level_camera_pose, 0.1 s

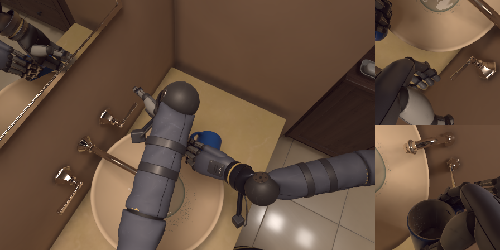R 67 724 213, -3 82 58, -98 -15 15, 72, tips 15 -3 124, 21 85 126, 4 83 125, -12 96 122, -28 103 103. L -97 610 331, -63 41 66, -35 -91 23, 62, tips 15 -8 124, 21 -85 125, 4 -86 125, -12 -87 121, -28 -88 109. Camera 1784, 3 92 39, 100 -3 0
R517681303497582558402485515072t500500500i500500500m500500500r500500500l500500500 L476653333437541566465409523062t500500500i500500500m500500500r500500500l500500500

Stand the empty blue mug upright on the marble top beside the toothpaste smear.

R521682308496586550406480527057t499537498i499482498m500491499r500494501 L476652333437541566465409523062l500501500
